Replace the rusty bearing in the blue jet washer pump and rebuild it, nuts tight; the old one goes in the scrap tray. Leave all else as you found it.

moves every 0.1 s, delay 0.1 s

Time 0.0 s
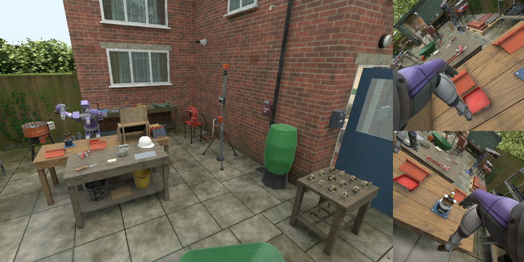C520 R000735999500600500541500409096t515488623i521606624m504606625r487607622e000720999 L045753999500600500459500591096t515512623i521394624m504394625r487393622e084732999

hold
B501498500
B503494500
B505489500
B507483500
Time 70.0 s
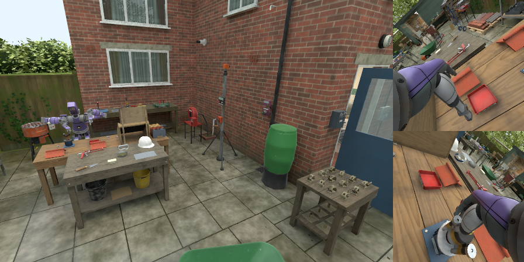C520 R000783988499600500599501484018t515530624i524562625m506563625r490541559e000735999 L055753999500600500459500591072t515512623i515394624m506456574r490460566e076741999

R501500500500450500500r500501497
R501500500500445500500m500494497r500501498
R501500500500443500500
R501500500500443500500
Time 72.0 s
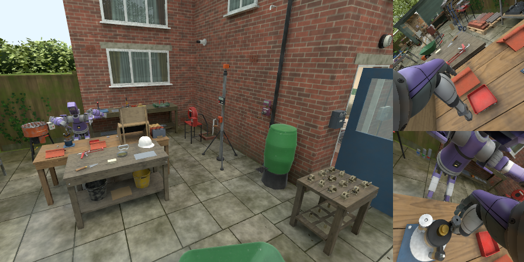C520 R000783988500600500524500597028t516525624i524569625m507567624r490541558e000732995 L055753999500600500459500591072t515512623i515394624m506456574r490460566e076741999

R499499499500556500500r500499506e446494508
R499500500500556500500m500501500
R499500500499555499500e457489514
R500500500499551499500r500500502
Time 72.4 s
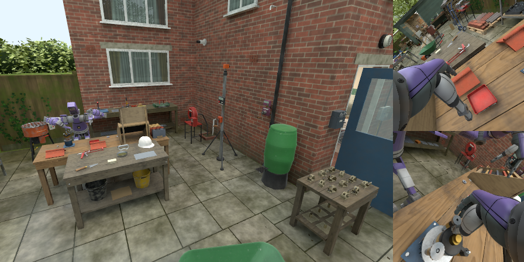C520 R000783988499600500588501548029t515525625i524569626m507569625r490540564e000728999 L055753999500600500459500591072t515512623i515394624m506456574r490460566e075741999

R500499501499546499500
R500499501500540499500e493465519
R500500501500536500500e501466517
R499500501500535500500t500506500i500493500m500495500e505476512
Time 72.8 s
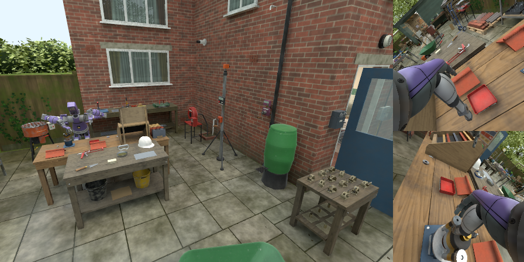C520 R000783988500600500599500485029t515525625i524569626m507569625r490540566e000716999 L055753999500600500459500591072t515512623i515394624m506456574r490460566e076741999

R500500500500536500500e506488505
R500500500500536500500t500506500i500493500m500495500e508498498
R501500499500531500500t501501499i500497499m500499499e509502495
R501499499500516499500t501507498i499495498m499496498r500500499
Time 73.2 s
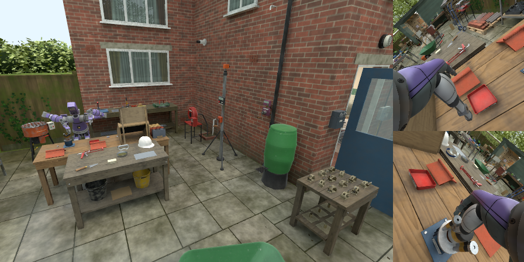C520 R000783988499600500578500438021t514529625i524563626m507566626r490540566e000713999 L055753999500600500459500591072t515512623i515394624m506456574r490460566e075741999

R500500499t502514496i499493498m499494498r500500497
Rt503518494i498492497m499493497
Rr500500497
R500499500500492500500t502518495i498491498m500493498r500500497e494511496
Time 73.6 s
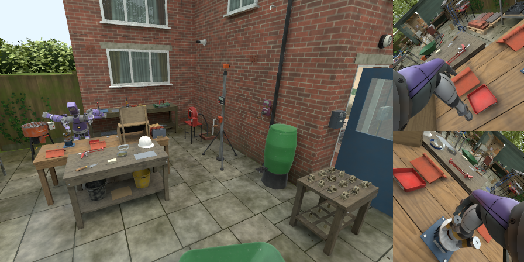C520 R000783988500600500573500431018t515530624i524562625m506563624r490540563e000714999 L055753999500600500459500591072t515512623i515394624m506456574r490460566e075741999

R501499500500475501500t502517495i499491497e484529490
R500499500500462500500t502514496i499492498m501495499r500500497e480544487
R500500500500457499500t501513497i499493498r500501497e486547487
R500500500500457500500t502515496m500495498e496545487
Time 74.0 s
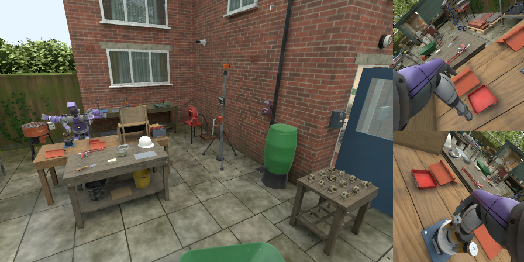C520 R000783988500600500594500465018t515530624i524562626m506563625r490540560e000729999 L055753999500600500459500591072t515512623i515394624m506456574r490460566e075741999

R501500500500456500500t502518494i498491497m500494497r500501498e509546485
R500500499500450500500r500501498e520539485
R500500500500445500500t501518494
R501500500500443500500r500501499
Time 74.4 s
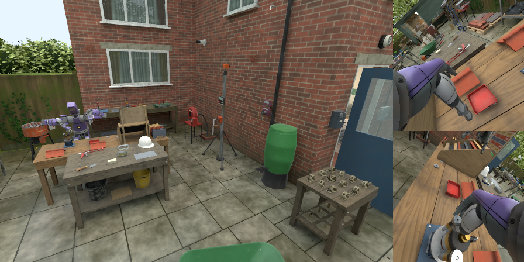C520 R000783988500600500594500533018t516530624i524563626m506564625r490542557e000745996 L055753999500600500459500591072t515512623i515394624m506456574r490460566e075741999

R501500500499443500500
R501500501499444500500e552498493
R501500501499443500500e554490497
R501500501499442501500
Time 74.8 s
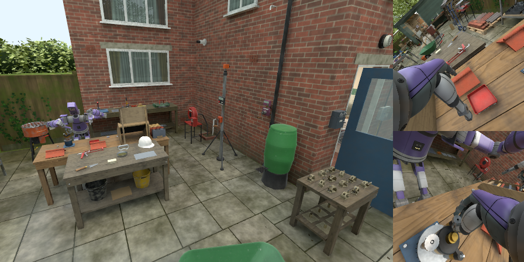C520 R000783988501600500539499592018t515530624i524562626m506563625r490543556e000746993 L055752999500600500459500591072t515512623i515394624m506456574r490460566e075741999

R501500501499444501500e552484505 Le500501501
R502500501499443501500e546467511 Le500500501
R501499501498445501500t500512497i499494498m500496499e539453517
R501499501498445501500t499504500i500498500m500499500e535452521
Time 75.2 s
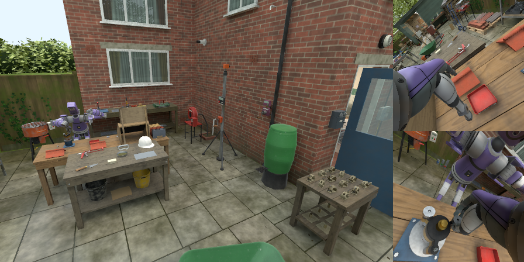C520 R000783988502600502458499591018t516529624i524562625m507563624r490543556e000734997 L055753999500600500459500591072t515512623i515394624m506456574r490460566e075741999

R500499500498455501500t499500500i500501500m500501500e525465518 Le501502498
R500499500499494501500t499499500m500502500
R500500500499532501500t498498499i499501499m500503499e491496499
R499500498499551501500t499498499i499502499m500503500
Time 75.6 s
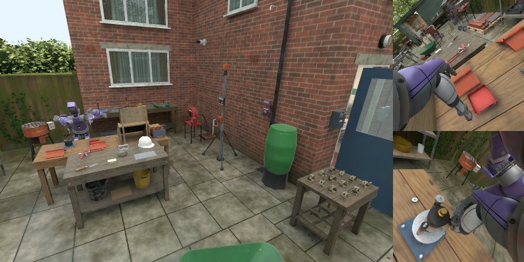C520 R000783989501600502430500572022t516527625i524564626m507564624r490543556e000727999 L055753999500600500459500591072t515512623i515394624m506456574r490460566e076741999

R499499499499555501500t500497499i500503499m500503500
R499500500499555501500t500498500i500503500e456508489
R499500500500554500500i500503500r500499503e447515489
R499500499500555500500i500502501m500501501r500499505e442517493
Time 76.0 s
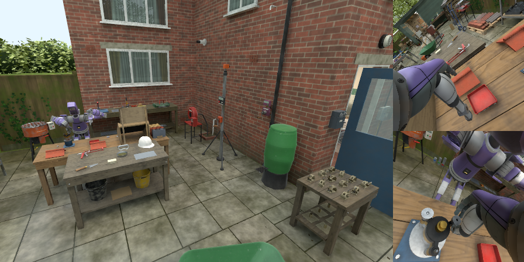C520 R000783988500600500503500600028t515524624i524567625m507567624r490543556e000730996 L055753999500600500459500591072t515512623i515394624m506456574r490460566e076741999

R499499499500555500500r500499505
R499499500499555500500r500499506
R499500500499555500500m500501500
R499500500499555499500r500499503
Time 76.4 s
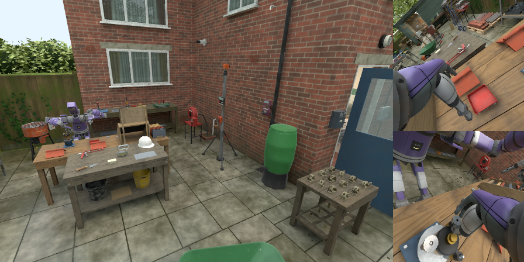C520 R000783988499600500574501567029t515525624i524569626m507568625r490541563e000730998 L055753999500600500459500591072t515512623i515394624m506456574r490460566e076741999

R500500500499553499500t500503500i500495499m500497500r500500502
R500499500499549499500t500504500i500494499m500495500
R500499501500544499500t500504500i500494500r500500501e492463520
R500500501500539499500t500504500i500496500m500495500e502462519
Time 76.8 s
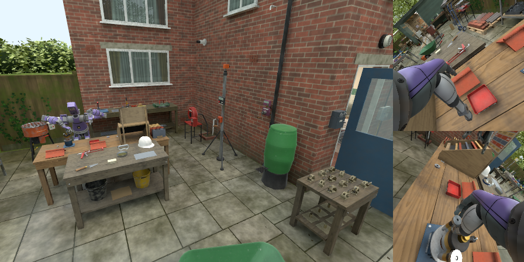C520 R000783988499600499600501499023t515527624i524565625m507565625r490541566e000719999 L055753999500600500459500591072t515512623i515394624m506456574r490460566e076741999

R500500501500538500500t501502500i499500500m500499500e506471514
R500500500500535500500t501508498i499498499m499496498r500500498e507488505
R500500499500521500500t502514496i499495498m499493497r500500497e500506496
R501499499500492499500t502515495i499493497m499492496e489531487
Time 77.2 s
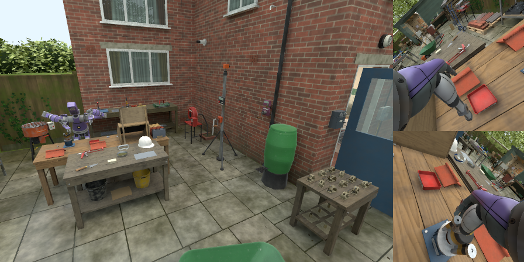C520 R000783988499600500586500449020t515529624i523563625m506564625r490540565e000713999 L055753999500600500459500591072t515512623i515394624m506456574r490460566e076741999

R501499499500469500500t502516495i499492498m500491497r500500497e484548482
R500499499500459500500i499493498r500500497e490552482
R500499500500455500500t500516495e499551483
R500500500500453499500t499516495m500493497r500500497e513542484
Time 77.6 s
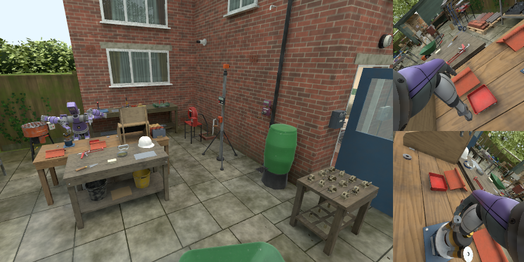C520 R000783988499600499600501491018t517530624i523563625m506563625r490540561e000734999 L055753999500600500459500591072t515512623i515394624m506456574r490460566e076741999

R500500500501449500500
R501499500501446500500
R501500500500446500500t498515496m500492497r500501498
R501500500500446499500e547507491
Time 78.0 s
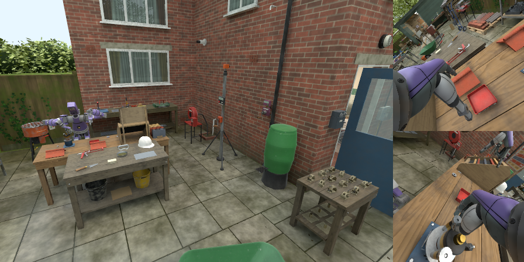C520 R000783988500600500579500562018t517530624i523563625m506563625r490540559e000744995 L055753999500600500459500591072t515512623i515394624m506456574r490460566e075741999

R501500500500446500500e551497495
R501500500500445500500r500501498
R501499500499446501500e552495502
R501500501499445501500e548487506
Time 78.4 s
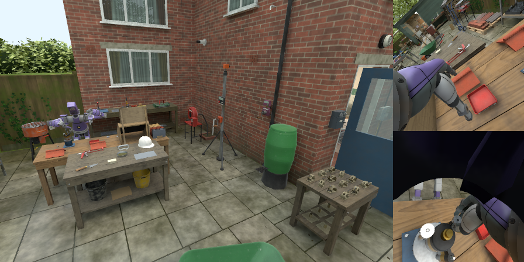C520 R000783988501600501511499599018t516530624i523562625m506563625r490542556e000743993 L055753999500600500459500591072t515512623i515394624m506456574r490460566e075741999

R502500501499446501500e542468513
R501500501499447500500t499510497i500496499m500496498r500501500e537456517
R501499501499447500500t500502500i500499500m500499500r500500501e531457520
R501499500499455501500t499500500i500501500m500501500r500499500e522470517
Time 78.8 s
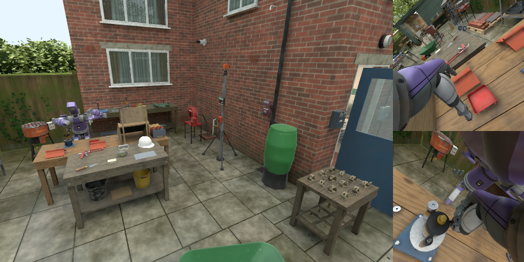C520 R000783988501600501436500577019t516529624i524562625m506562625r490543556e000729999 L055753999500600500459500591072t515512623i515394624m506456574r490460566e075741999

R500500500499475501500t499499500i499502500m500502500r500499500
Rt499498500i499502500m500503500
Rt499498500i500502500m500504500
Rt499498499i500502500
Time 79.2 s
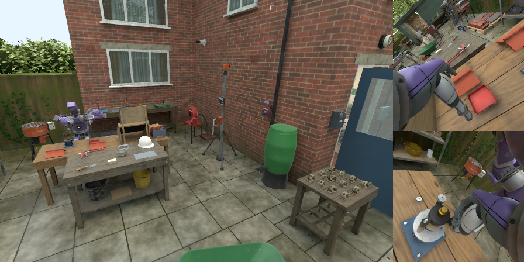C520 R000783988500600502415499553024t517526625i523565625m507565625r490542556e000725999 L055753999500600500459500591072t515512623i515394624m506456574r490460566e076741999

R500500500499500500500
R500500500499501500500t499499500i500501500m500502500r500499504
R500500499499517500500i500501500r500499505
R500500499500537500500i500501500r500499507e490503496
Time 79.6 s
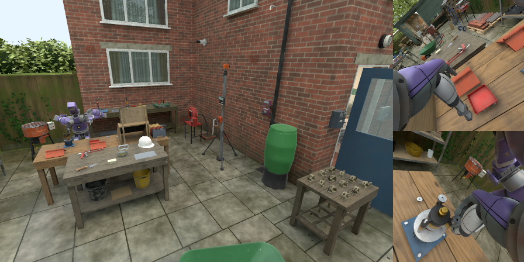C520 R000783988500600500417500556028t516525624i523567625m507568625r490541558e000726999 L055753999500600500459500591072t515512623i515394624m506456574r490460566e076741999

R499500499500547500500i500501500r500499506
R500500500500550500500i500501500e475500493
R500500500500550500500r500500503e464505491
R500500500500551500500e455514488
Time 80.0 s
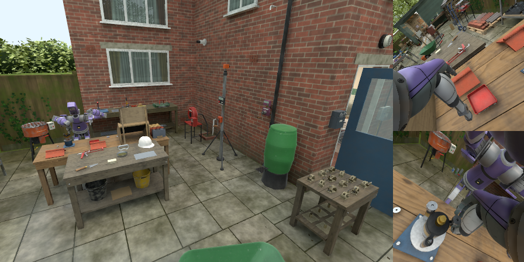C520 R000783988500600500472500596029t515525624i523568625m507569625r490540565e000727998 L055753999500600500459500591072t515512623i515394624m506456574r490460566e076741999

R499500500501551499500e448519489
R499500500500551499500
R499499500500551500500
R500499500500551500500
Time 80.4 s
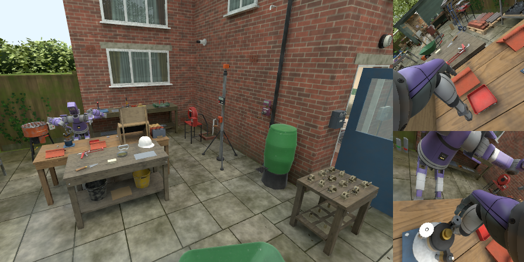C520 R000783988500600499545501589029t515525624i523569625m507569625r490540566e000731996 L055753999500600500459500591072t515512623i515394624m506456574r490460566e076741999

R499500500500551499500
R499500500500550499500e458492513
R500500501499548499500
R501500501499547499500t500501500
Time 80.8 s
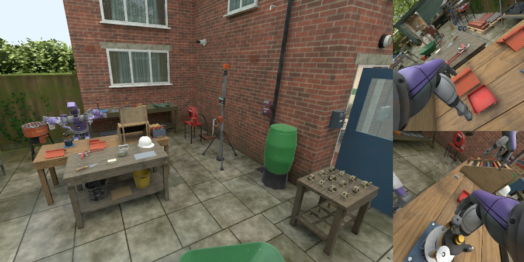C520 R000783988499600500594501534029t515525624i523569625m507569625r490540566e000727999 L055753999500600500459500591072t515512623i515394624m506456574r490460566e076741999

R501499501500544499500t500505500i500496500m500495500e491464519
R500499501501539500500e499466517
R499500500500538500500t500505500i500496500m500495500e504478511
R500501500500538500500t500499500i500496500m500495500e504492503
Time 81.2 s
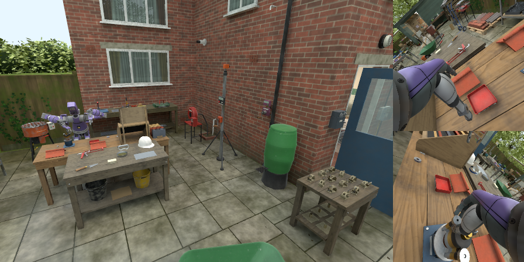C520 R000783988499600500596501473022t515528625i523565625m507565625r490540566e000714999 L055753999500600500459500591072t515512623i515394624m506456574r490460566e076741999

R501500500500538500500t500501500i500501500m500499500e508501496
R501500500500530499500t501507498i500498499m500497498r500500499e506514490
R500500500500499499500t502514496i499495498m499494497r500500497e492530488
R499500499500470500500t502518494i499493498m499491496e482539489
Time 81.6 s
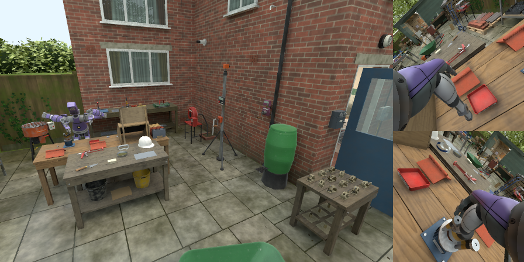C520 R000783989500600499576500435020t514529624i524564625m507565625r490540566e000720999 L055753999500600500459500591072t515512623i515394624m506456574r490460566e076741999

R500499498500458500500t502517495r500500497e485540490
R501499499500455500500t499515495i499494498r500500497e493541489
R501499499500454500500e503540488
R500499499500451499500r500500497
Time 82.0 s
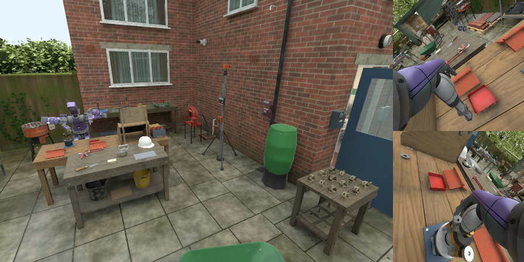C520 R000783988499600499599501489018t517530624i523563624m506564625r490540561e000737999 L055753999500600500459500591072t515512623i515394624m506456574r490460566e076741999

R501499499501449499500t497516495
R501499499501449500500r500501497
R502499499500449500500e540509489
R502499500500449499500
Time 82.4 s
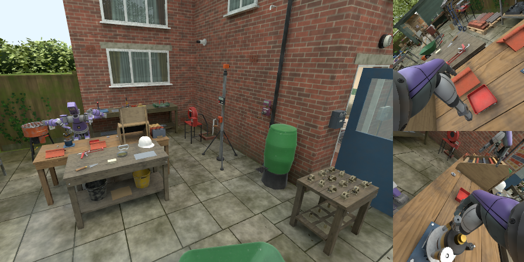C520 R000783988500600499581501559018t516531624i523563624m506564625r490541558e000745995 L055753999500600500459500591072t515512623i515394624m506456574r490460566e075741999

R502499500501449500500t497515495r500501498e549501494
R502499500501448500500e552495497
R503499500500448500500
R503499501500448500500e547490505
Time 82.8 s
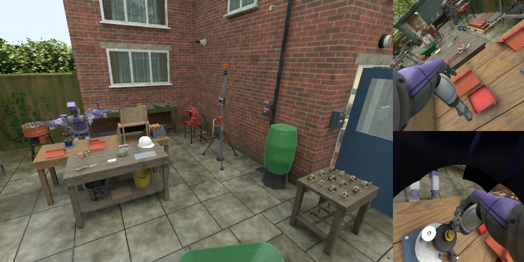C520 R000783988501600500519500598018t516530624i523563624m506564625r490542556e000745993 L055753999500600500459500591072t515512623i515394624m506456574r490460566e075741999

R502499502500448500500e543476509 Le500499500
R502499502500450500500e538460514
R502499502499450500500e535455518
R502499502499449500500t496516495m500493498r500501500e529460520
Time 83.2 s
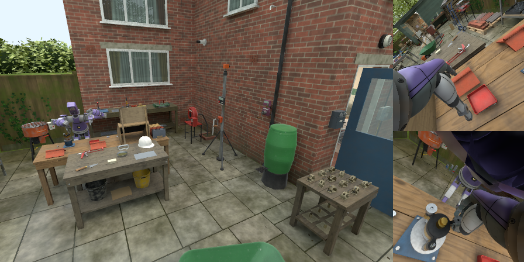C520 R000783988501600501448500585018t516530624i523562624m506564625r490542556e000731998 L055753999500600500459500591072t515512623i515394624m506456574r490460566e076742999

R501495501500460500500e518473515
R501489502500480501500e510481511
R501489502e506486508
R501493502500499500500t500515496m500490496
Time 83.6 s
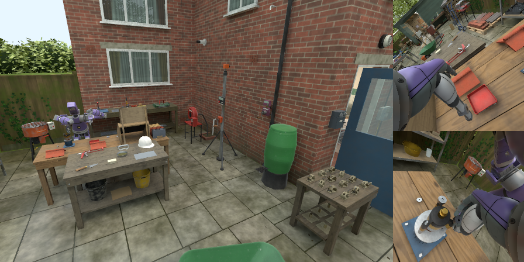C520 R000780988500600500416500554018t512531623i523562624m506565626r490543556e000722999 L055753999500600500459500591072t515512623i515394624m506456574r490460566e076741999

Rt502509498i500498500m500492497
hold
hold
hold
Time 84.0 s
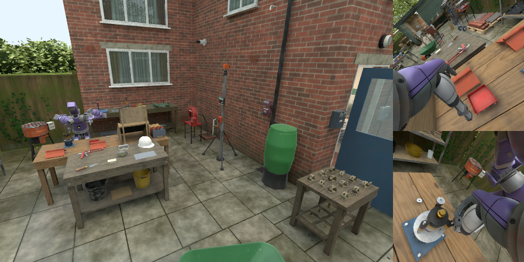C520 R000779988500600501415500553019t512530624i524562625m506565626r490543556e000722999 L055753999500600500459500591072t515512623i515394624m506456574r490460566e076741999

hold
R500499499
Rt502510498
hold
hold
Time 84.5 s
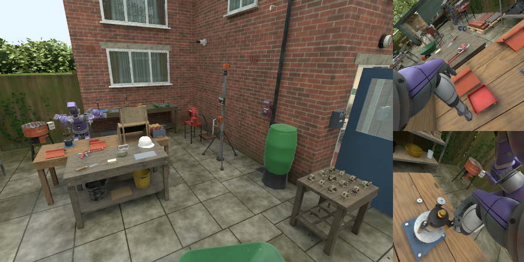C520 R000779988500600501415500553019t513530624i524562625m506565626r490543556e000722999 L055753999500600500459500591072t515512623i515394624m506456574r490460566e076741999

R492494500500510500500
R482489500500521500500
R470489499500534500500t502511497i499496499
R462491499500543500500t502510497i499497499
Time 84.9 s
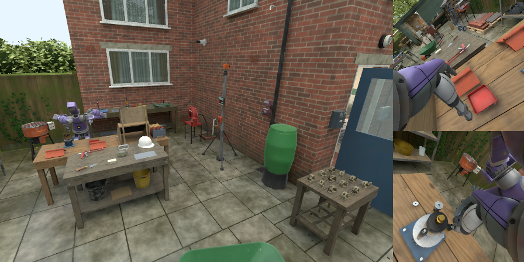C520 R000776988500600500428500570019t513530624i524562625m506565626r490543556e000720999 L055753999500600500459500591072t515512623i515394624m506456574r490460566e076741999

R459492499501548500500t502511497i499496499e434503492
R459492500501548500500t501513496m500491496e428512495
R460495500501549500500t501514496i499494498e425518501
R463500499501548500500t501515495m500490496e429522507
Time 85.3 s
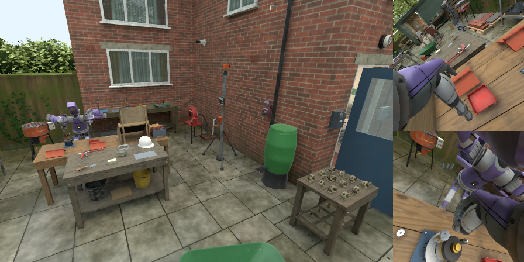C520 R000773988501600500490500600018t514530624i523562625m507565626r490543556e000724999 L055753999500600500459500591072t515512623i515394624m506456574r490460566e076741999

R472514499501549500500e435531510
R483530500500548500500e443533514
R488538500501548500500e450527519
R490539500501549500500e454520524
